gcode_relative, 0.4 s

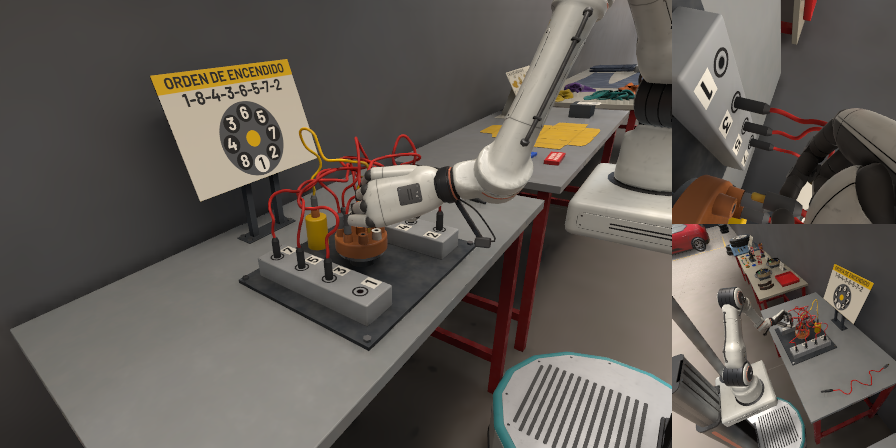R 514 437 978, 82 -36 -45, 43 90 6, 0, tips 25 51 153, 26 82 155, 9 64 89, -14 60 79, -31 59 72. Base. Camera 40 1052 1328, 61 -67 -43, -76 -65 -7

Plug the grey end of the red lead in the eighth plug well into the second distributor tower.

G91 G1 X22.6 Y-9.6 Z-4.8 A0.0 B0.0 C0.0 S0.0
